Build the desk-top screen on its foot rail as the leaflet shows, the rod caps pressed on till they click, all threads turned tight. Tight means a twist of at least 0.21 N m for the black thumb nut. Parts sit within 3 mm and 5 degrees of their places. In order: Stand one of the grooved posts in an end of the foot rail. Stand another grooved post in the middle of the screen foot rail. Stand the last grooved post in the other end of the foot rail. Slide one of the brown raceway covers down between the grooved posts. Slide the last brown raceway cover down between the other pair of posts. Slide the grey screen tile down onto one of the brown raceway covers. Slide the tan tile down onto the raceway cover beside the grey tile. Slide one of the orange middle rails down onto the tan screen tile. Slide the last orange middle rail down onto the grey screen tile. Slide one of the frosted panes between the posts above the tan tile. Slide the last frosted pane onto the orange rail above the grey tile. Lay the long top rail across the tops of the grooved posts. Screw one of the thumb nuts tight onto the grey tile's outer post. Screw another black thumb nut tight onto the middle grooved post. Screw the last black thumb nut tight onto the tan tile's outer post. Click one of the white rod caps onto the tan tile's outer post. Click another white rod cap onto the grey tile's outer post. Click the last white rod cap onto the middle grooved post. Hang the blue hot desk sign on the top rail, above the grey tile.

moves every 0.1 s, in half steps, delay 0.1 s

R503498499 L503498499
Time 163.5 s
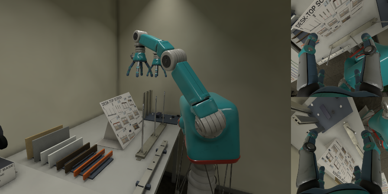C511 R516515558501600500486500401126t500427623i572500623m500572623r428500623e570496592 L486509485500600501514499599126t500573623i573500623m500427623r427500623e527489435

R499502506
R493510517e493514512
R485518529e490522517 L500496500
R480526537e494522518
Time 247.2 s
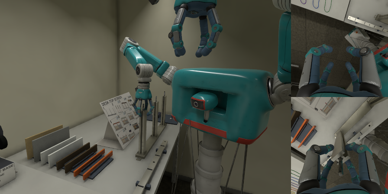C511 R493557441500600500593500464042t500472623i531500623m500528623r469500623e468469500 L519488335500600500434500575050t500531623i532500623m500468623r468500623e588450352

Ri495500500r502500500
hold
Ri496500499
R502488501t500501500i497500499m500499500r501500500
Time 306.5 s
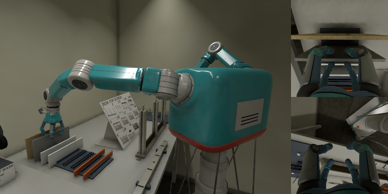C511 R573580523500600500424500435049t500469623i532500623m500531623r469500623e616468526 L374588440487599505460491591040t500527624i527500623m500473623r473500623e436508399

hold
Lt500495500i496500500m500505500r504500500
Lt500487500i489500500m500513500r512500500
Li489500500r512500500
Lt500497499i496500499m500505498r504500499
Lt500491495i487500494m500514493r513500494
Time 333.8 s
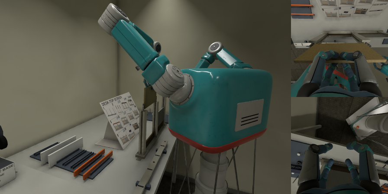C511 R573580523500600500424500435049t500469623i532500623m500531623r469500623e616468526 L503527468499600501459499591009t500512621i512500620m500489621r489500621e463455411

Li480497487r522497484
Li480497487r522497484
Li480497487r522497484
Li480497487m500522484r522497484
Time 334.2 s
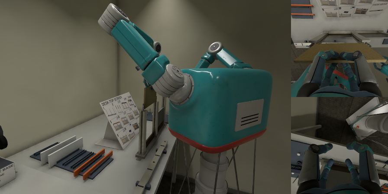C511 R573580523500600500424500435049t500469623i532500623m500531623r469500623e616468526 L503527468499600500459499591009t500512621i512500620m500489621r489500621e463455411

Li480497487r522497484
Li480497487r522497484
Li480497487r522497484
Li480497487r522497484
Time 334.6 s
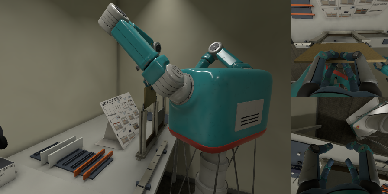C511 R573580523500600500424500435049t500469623i532500623m500531623r469500623e616468526 L503527468499600500459499591009t500512621i512500620m500489621r489500621e463455411

L501498498t500489493i480497487r522497484
L502502497i480497487r522497484
L502506497500502500500i480497487r522497484
L501506498t500489494i480497488r522497484
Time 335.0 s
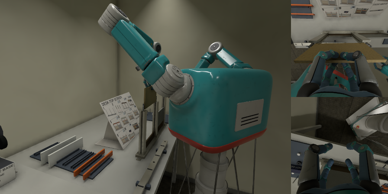C511 R573580523500600500424500435049t500469623i532500623m500531623r469500623e616468526 L503528468499600500459499591010t500512621i512500620m500489621r489500621e463455411

L501506498i480497488r522497484
L501506498i480496488r522497484
L501508498i480496488r522497484
L501506498i480496488r522497484
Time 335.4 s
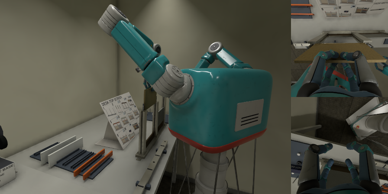C511 R573580523500600500424500435049t500469623i532500623m500531623r469500623e616468526 L503529468499600500459499591010t500512621i512500621m500489621r489500621e462456412

L501502498i480496488r522497484
Li480496488r522497484
Li480496487r522497484
Li480496487r522497484
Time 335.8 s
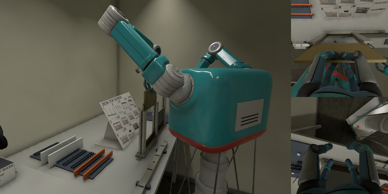C511 R573580523500600500424500435049t500469623i532500623m500531623r469500623e616468526 L503531468499600500459499591010t500512621i512500621m500489621r489500621e462456412

L501500498i480496488r522497484
L501516498i480496488r522497484
L501536498i480496488r522497484
L501558498i480496488r522496484
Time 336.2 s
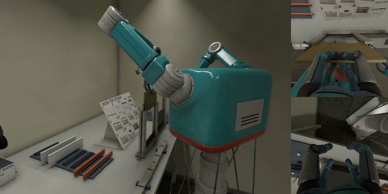C511 R573580523500600500424500435049t500469623i532500623m500531623r469500623e616468526 L503533468499600501459499591010t500512621i512500621m500489621r489500621e462457413

L501574498i480496488r522496484e497518533
L501586498i480496487r522496484e499522541
L501592498i480496487r522496484e500528547
L502594497i480496487r522496484e500534551
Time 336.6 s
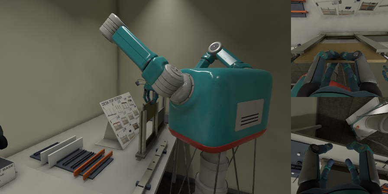C511 R573580523500600500424500435049t500469623i532500623m500531623r469500623e616468526 L503551468499600500459499591010t500512621i512500621m500489621r489500621e461461420

L502590497i480496487r522496484e502538552
L502574497i480496487r522496484e502534543
L502556497i480496487m500523483r522496484e503528534
L502538497i480496487r522496484
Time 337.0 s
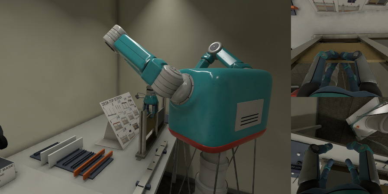C511 R573580524500600500424500435049t500469623i532500623m500531623r469500623e616468526 L503570468499600500459499591010t500512621i512500621m500489621r489500621e462469431

L504526498i480496487r522496484
L502514497i480496488r522496484
Li480496488r522496484
Li480496487r522496484
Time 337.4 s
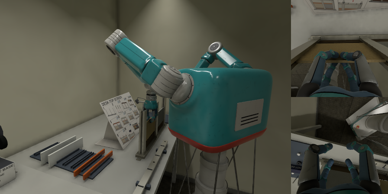C511 R573580524500600500424500435049t500469623i532500623m500531623r469500623e616468526 L503576468499600500459499591010t500512621i512500621m500489621r489500621e462473435

Li480496488r522496484
Li481496488r522496484
L504500498i481496488r522496484
L504502498i480496487r522496483
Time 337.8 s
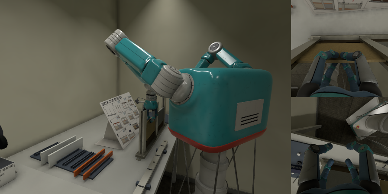C511 R573580524500600500424500435049t500469623i532500623m500531623r469500623e616468526 L503576468499600501459499591010t500512621i512500621m500489621r489500621e462473435

L502504497i480496488r522496484
L502506497i480496488r522496484
L504506498i480496488r522496484
L501496498t500490494i480496487r522496484
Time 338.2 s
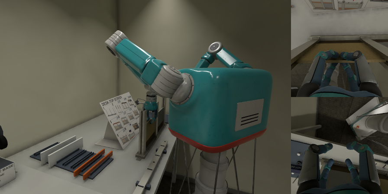C511 R573580524500600500424500435049t500469623i532500623m500531623r469500623e616468526 L503577468499600501459499591010t500512621i512500621m500489621r489500621e462474436

Li480496487r522496484
Li480496487r522496484
Lt500490495i480496488m501523483r522496484
Li480496487m501523483r522496484
Li480496487m501523483r522496484
Lt500492496i484498490m501519487r518498488
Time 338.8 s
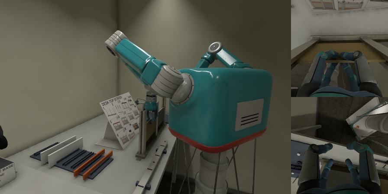C511 R573580524500600500424500435049t500469623i532500623m500531623r469500623e616468526 L503577468499600500459499591010t500512621i512500621m500489621r489500621e462474436

Lt500497499i493499497m500508496r507499496
Lt500501500i501500500m500499500r499500500
Lt500502500i502500500m500498500r498500500
L504498498t500503500i503500500m500497500r497500500
Lt500503500i503500500m500497500
Lm500498500
L501498498
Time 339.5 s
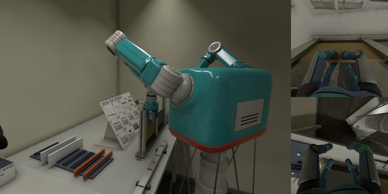C511 R573580524500600500424500435049t500469623i532500623m500531623r469500623e616468526 L503577468499600500459499591017t500516621i515500621m500485621r486500621e462474436

Li501500500
Li501500500
hold
Li499500500
Lt500500499i499500500
L501494498t500504499i502500500m500496500r495500500
L501478498t500508501i507500501m500492501r491500501
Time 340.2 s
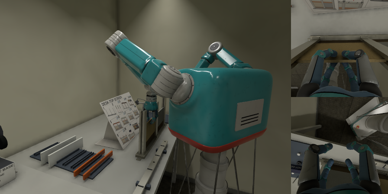C511 R573580523500600500424500435049t500469623i532500623m500531623r469500623e616468526 L503577468499600500459499591019t500517621i516500621m500485621r485500621e462474436

L498456499t500507502i508500502m500492502r491500502
L484438495t500505502i507500502m500493502r493500502
L462428489r496500501
L443430483
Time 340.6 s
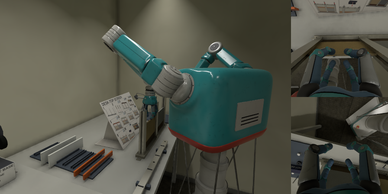C511 R573580524500600500424500435049t500469623i532500623m500531623r469500623e616468526 L501567467499600501459499591035t500524623i524500623m500476623r476500623e461469430

L428438476
L418458470t500501500i501500500m500499500r499500500
L415480464500500500500e465512410
L419512457e470522424
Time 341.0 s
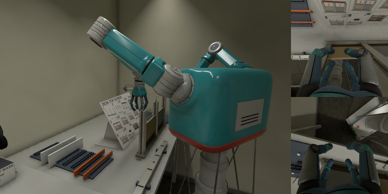C511 R573580523500600500424500435049t500469623i532500623m500531623r469500623e616468526 L484556462499600501459499591037t500525623i525500623m500475623r475500623e452467410

L428538453e466540436
L434552450e463554436
L436554448500500500500e470556436
L440554444e477554433
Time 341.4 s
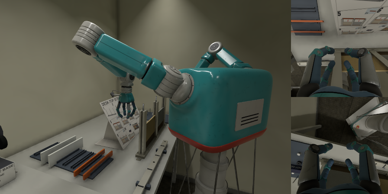C511 R573580523500600500424500435049t500469623i532500623m500531623r469500623e616468526 L466567450500600501459499591038t500526623i526500623m500475623r474500623e443479390

L445554440e486548434
L450554436e492546430
L452554432500502500500
L457554428
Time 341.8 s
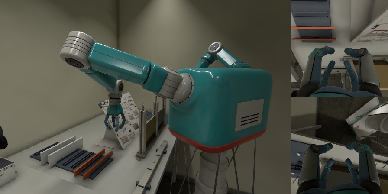C511 R573580524500600500424500435049t500469623i532500623m500531623r469500623e616468526 L456578438500600501460500591038t500526623i526500623m500474623r474500623e441487379

L461552428
L467548430
L474542434
L481532445
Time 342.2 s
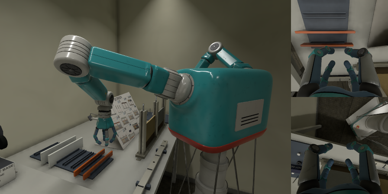C511 R573580523500600500424500435049t500469623i532500623m500531623r469500623e616468526 L447590422500600501460500592038t500526623i526500623m500474623r474500623e443492366

L486524457
L491518469
L493512477
L496506486
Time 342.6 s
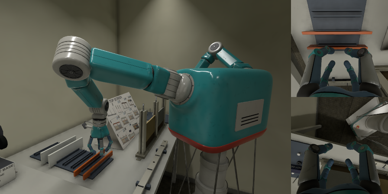C511 R573580523500600500424500435049t500469623i532500623m500531623r469500623e616468526 L445595414500600501460499592038t500526623i526500623m500474623r474500623e445494359

hold
hold
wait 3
L499498502
hold
